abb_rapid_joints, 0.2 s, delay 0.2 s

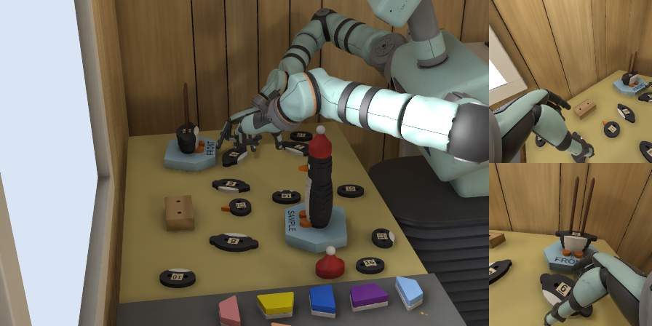R joints 70 90 -67 131 43 -46 134, 543 -203 29, 19 60 -78, 95 -30 0, 56, tips 13 -7 104, 13 86 105, 5 37 62. L joints 145 100 -111 123 120 -49 65, 521 200 222, -6 -50 -86, -99 12 0, 47, tips 13 1 105, 13 -80 106, 5 -37 62. Torso joints 100. Base. Camera 625 1424 805, -6 -89 -45, -100 8 -2
T_ROB_R: MoveAbsJ [70.4,89.8,-66.7,131.4,42.6,-46.5,134.5], vmax, fine, tool0;
T_ROB_R: g_MoveTo 55.8;
T_ROB_R: Set_thumb [12.5,-7.1,104.3];
T_ROB_R: Set_index [13.0,85.8,104.8];
T_ROB_R: Set_middle [5.4,36.8,62.3];
T_ROB_L: MoveAbsJ [144.5,100.3,-110.9,122.9,119.5,-49.2,65.3], vmax, fine, tool0;
T_ROB_L: g_MoveTo 46.9;
T_ROB_L: Set_thumb [12.6,1.2,104.9];
T_ROB_L: Set_index [12.6,-80.1,105.5];
T_ROB_L: Set_middle [5.2,-36.6,62.3];
Set_torso [99.5];
Set_base [0.0,0.0,0.0];

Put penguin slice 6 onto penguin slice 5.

T_ROB_R: MoveAbsJ [69.1,89.1,-66.5,131.2,40.9,-47.3,136.3], vmax, fine, tool0;
T_ROB_R: g_MoveTo 53.6;
T_ROB_R: Set_thumb [12.5,-4.1,104.3];
T_ROB_R: Set_index [12.9,82.5,105.1];
T_ROB_R: Set_middle [5.4,36.7,61.7];
T_ROB_L: g_MoveTo 46.6;
T_ROB_L: Set_thumb [12.6,0.3,104.9];
T_ROB_L: Set_index [12.7,-79.4,105.5];
T_ROB_L: Set_middle [5.2,-36.3,61.8];
Set_base [0.0,-0.1,0.0];
